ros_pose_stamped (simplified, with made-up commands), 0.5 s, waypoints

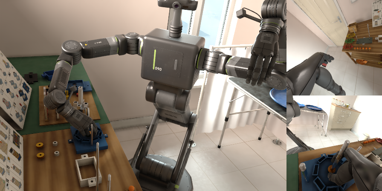R 461 -216 47, -36 3 -93, 0 100 3, 34, tips 15 23 124, 23 71 125, 7 72 125, -10 41 65, -22 40 58. L 421 396 477, 0 0 -100, -100 0 0, 96, tips 15 12 123, 21 -106 124, 4 -106 125, -13 -107 122, -28 -104 102. Base. Camera 1345 381 816, -82 -32 -47, -40 91 8
right_pose: {position: {x: 0.4606, y: -0.2156, z: 0.0474}, orientation: {x: 0.002, y: -0.983, z: -0.014, w: 0.182}}
right_gripper: {position: 0.0339}
right_thumb: {thumb_x: 0.0149, thumb_y: 0.0227, thumb_z: 0.1241}
right_index: {index_x: 0.0233, index_y: 0.0713, index_z: 0.1254}
right_middle: {middle_x: 0.0065, middle_y: 0.0720, middle_z: 0.1253}
right_ring: {ring_x: -0.0102, ring_y: 0.0409, ring_z: 0.0645}
right_little: {little_x: -0.0216, little_y: 0.0397, little_z: 0.0583}
left_pose: {position: {x: 0.4208, y: 0.3961, z: 0.4769}, orientation: {x: 0.707, y: -0.707, z: -0.001, w: 0.000}}
left_gripper: {position: 0.0960}
left_thumb: {thumb_x: 0.0150, thumb_y: 0.0120, thumb_z: 0.1231}
left_index: {index_x: 0.0211, index_y: -0.1057, index_z: 0.1242}
left_middle: {middle_x: 0.0040, middle_y: -0.1062, middle_z: 0.1253}
left_ring: {ring_x: -0.0125, ring_y: -0.1069, ring_z: 0.1215}
left_little: {little_x: -0.0281, little_y: -0.1044, little_z: 0.1022}
base: {forward: 0.0000, left: 0.0000, turn_left: 0.000}

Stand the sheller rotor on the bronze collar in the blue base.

right_pose: {position: {x: 0.4561, y: -0.2190, z: 0.1904}, orientation: {x: -0.003, y: -0.984, z: -0.014, w: 0.179}}
right_gripper: {position: 0.0340}
right_thumb: {thumb_x: 0.0147, thumb_y: 0.0226, thumb_z: 0.1245}
right_index: {index_x: 0.0233, index_y: 0.0714, index_z: 0.1254}
right_middle: {middle_x: 0.0065, middle_y: 0.0709, middle_z: 0.1253}
right_ring: {ring_x: -0.0102, ring_y: 0.0399, ring_z: 0.0658}
right_little: {little_x: -0.0214, little_y: 0.0386, little_z: 0.0595}
left_pose: {position: {x: 0.4204, y: 0.3965, z: 0.4771}, orientation: {x: 0.707, y: -0.707, z: 0.000, w: 0.000}}
base: {forward: 0.0001, left: 0.0000, turn_left: 0.000}
